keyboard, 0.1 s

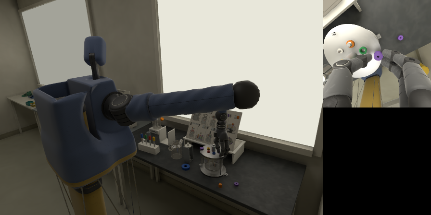R 347 761 1223, 0 100 -1, 26 -1 -96, 26, tips 0 -25 176, 15 23 178, -15 24 178. Base. Camera 954, -2 33 95, 100 6 0

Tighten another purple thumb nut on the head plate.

> a1 f1 q10
